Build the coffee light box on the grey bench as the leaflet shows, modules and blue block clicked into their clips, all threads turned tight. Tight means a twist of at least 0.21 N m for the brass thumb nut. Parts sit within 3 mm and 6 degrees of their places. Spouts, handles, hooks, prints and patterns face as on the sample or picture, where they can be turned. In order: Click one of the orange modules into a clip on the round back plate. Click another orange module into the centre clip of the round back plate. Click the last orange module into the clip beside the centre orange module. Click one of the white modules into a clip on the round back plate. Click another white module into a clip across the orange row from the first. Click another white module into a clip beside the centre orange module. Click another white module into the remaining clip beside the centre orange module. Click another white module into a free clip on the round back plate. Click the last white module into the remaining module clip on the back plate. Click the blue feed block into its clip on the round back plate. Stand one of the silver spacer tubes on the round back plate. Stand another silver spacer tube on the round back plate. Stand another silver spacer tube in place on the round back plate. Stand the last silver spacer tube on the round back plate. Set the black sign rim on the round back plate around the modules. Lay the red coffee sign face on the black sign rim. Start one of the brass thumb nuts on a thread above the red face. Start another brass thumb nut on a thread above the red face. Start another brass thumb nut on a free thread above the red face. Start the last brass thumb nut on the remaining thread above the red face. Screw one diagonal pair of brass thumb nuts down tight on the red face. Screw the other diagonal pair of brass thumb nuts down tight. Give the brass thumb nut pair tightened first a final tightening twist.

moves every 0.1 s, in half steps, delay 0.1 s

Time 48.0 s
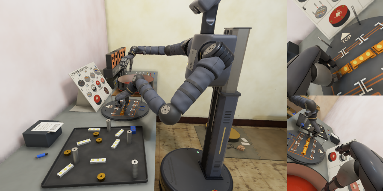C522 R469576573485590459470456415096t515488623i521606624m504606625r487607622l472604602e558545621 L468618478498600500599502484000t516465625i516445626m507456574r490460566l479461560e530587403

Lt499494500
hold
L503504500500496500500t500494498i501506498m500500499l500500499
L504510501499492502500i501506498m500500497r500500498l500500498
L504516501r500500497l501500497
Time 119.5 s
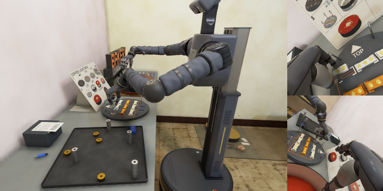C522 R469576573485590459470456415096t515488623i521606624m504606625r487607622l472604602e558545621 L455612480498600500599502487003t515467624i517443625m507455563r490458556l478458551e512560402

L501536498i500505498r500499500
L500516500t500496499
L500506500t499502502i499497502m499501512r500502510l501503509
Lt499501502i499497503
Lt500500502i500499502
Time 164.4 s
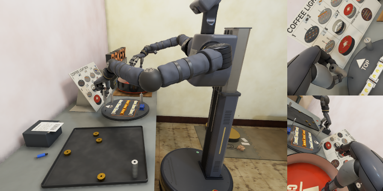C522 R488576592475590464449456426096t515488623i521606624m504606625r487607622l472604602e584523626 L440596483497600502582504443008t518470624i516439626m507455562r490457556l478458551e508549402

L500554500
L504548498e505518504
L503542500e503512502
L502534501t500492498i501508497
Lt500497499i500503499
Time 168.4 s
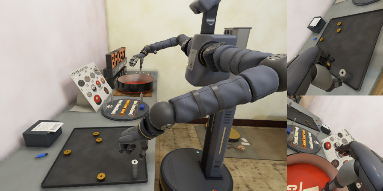C522 R487576591475590464449456426096t515488623i521606624m504606625r487607622l472604602e584523626 L494603359499600501582502443019t515477624i515430626m506456575r490460566l479461559e587528349

hold
hold
L499510502
L498522503
L498526503
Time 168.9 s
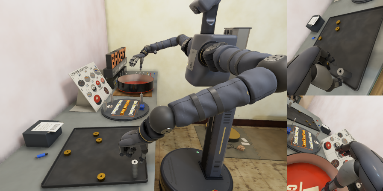C522 R487576592475590464449456426096t515488623i521606624m504606625r487607622l472604602e584523626 L494606359499600501582501443019t515477624i515430626m506456575r490460566l479461559e586528349

L499524502500498500500
L499520502
L500516503t500497500i500505500
L500510500t500496500
L500504500i500505500
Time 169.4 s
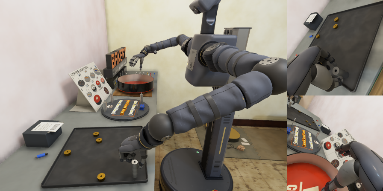C522 R487576592475590464449456426096t515488623i521606624m504606625r487607622l472604602e584523626 L494612359499600501583501444016t515475624i515432626m506456575r490460566l479461559e584530349

Lt500497501i500506500
L500500500t500497501i500506500
Lt500496500i500506500
Lt500498499i500503499
L500498500t500494498i501506498m500500498r500500499l500500499
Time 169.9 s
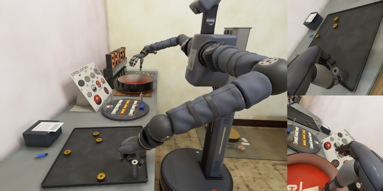C522 R487576592475590464449456426096t515488623i521606624m504606625r487607622l472604602e584523626 L494612359499600501583501444010t515472625i515438626m506456575r490460566l479461559e583530348

L500486500t501489497i502510497m500500497r500500497l500500497
L500468500t501487496i502511496
L500440500t501488497m500500497r500500497l501500497
L501414506t500488497i501511496m500500497r500500497l501499498
L501400521500504500500m500500497l501499498e526490500
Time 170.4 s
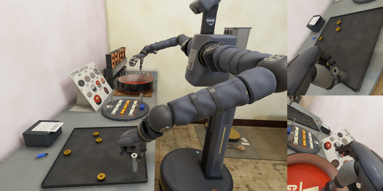C522 R487576592475590464449456426096t515488623i521606624m504606625r487607622l472604602e584523626 L494603359499600501583501444008t515471624i516439625m506456571r490460562l479461556e586528349

L499404543500506500500t501488497m500500497r500500497l500500498e520498501
L499438578501510498500
L498476608501516498500m500500497r500499497l500500498
L498496621500518500500
L497500623500516500500m500500497l500499498
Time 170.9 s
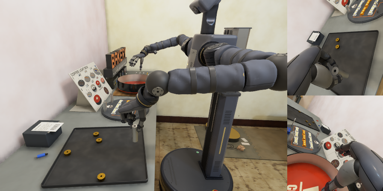C522 R487576592475590464449456426096t515488623i521606624m504606625r487607622l472604602e584523626 L493586379499600501577501436008t515471624i516439625m506456567r491460558l479460553e589527349

L497500623502516501500m500500497r499499499
L500500622503516500500
L500500622501516498500m500499498r500499499l500499499
L498500621500518500500
L497500623502518501500e415526517
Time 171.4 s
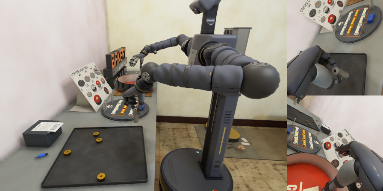C522 R487576592475590464449456426096t515488623i521606624m504606625r487607622l472604602e584523626 L493586414499600501565501424009t515471624i516439625m506455563r490458557l478459551e575533349

L497500623502516501500r499499499
L498498621500516500500
L500500622500516500500
L498500621502516501500
L499500620500516500500
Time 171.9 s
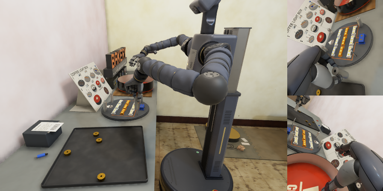C522 R487576592475590464449456426096t515488623i521606624m504606625r487607622l472604602e584523626 L492586448499600501552501415009t515471624i516439625m506455563r490457556l478458551e549541357

L499500607500514500500e411518567
L498502586502512501500e433510559
L500510548502508501500
L502520517
L502514501
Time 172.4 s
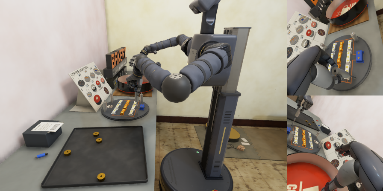C522 R487576592475590464449456426096t515488623i521606624m504606625r487607622l472604602e584523626 L492588470499600501543501410009t515471624i516439625m506455563r490457556l478458551e528547372

hold
hold
L500500500
hold
L501506498
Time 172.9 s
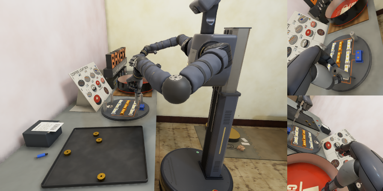C522 R487576592475590464449456426096t515488623i521606624m504606625r487607622l472604602e584523626 L492589470499600502543502410009t515471624i516439625m506455563r490457556l478458551e528548372

L502510501
L502512501
L502514501499500502500
L500526500
L500538500
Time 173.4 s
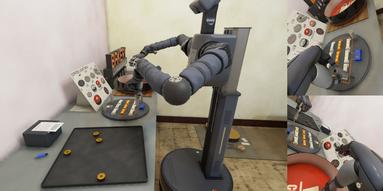C522 R487576592475590464449456426096t515488623i521606624m504606625r487607622l472604602e584523626 L492593470498600501543502410009t515471624i516439625m506455563r490457556l478458551e529549372

L500548500
L500552500
L501550498
L501544498
L500534500
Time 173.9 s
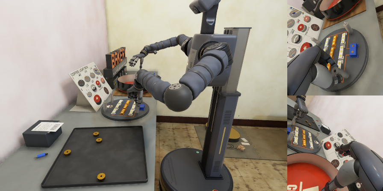C522 R487576592475590464449456426096t515488623i521606624m504606625r487607622l472604602e584523626 L492606470499600501543502410009t515471624i516439625m506455563r490457556l478458551e530555373

L500522500t500491498i501508498
Lt500497499i500503499
Lt500501500i500499500
L500498500t500502500i500498500
Lt500503500i500497500
Lt500504500i500496500
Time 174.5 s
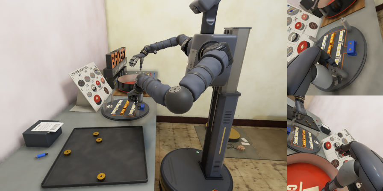C522 R487576592475590464449456426096t515488623i521606624m504606625r487607622l472604602e584523626 L492610470498600501543502410012t515473624i515437625m506455563r490457556l478458551e531557373

Lt500504500i500494500m500502503r500500503l500501504
Lt500502500m500501503r500501504l500501503
Li499496500m500501509r500502507l501502506
Lt500501500i500496500
Lt500508502i501489502m500500516l501501502
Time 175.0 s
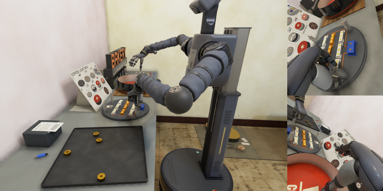C522 R487576592475590464449456426096t515488623i521606624m504606625r487607622l472604602e584523626 L492610470498600501543502410018t515477624i515431625m506456567r490459560l478460555e531557373

Lt500521502i502478502m499487538r500500502l500500501
Lt500530499i504472499m497457549r500500502l500500501
Lt500526497i504477497m499442538l500500502
Li506487497m501457517r500500502
Lm502473502
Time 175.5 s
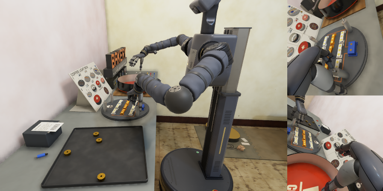C522 R487576592475590464449456426096t515488623i521606624m504606625r487607622l472604602e584523626 L492609470498600501543502410080t515505625i519399626m504421623r490460565l478461558e531557373

Ll501500501
hold
Li501499500
hold
Ri501500500r500487501l500497502
Ri502500500m501500500r500460494l502476507
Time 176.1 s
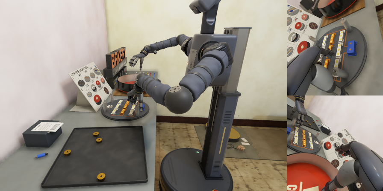C522 R487576592475590464449456426096t515488623i521606624m504606625r487607622l472604602e584523626 L492610470498600501543502410096t515512623i524395624m506394625r490460566l479461560e531557373

Ri502500500m502500500r502439468l506444494
Rm502500500r503450451l507440465
Rr502477458l504464454
Rr501496479l501492468
Rl500501486
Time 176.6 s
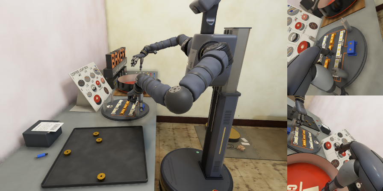C522 R487576592475590464449456426096t515488623i523606624m506606625r490540577l479538574e584523626 L492610470498600501543502410096t515512623i524394624m506394625r490460566l479461560e531557373

Rt500501501i500497501m500498500r500500494l501501494 Lt500499500i500504501m500503500
R495502493503500500500t500510501i500487501m500490500 L500490500t500491501i500513501m500511500
R487504484506498499500t500512501i500486501m500488500 L500476500t500487501i500514501m500513500
R472510470512496502500t500515501i501489500m500488500 L498450499t500486501i500511500m500513501e491472495
R458514454516494502500t500513500i501490500m500488500 L496426499t500488500i500511500m500513500e487458494
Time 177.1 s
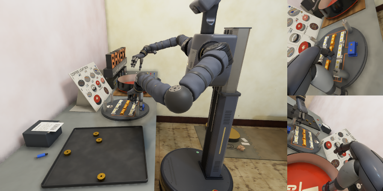C522 R486577590476591465449458425084t515496624i523593626m506598625r490540566l479539559e583524626 L492607470498600501543502410083t515504624i524407626m506404625r490460566l479461560e531556373

R443520437523492503500t500513500i500489500m500488500 L467426499498506506500t500488500i500511500m500512500e479462507
R430524424527490504500t500513500i500489500m500488500 L429442502494514513500t500487500i500511500m500512500
R423524421529488508500t500512500i500489500m500488500 L401468503492520519500t500488500i500512500m500512500
R421526419531486509500t500510500i500488500m500488500e404564470 L388488503493522522500t500490500i500512500m500512500
R424526419531486509500t500509500i500487500m500488500 L383498502493522525500t500491500i500512500m500512500
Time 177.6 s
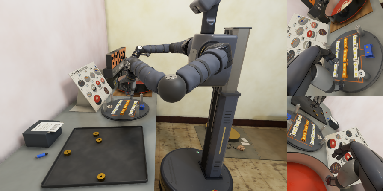C522 R470583573474595484458474413047t515517624i524577626m506579625r490540566l479539559e565542624 L478591471489599498534502406046t515484625i524423626m506423625r490460566l479461560e524548377

R427524419530486511500t500509500i500494500m500490500 L385500500493524525500t500490500i500506500m500505500
R436524426527486511500t500503500i500495500m500495500 L393502499494522523500t500497500i500504500m500505500
R445522438523488510500t500503500m500497500 L405502501497518523500t500496500
R461516456515490510500i500497499m500498499 L430502501499514517500t501498499i500503499m500502499
R478510473511494506500t500501500i500499500m500499500 L459500500500508510500t500499500i500501500m500501500e488496518
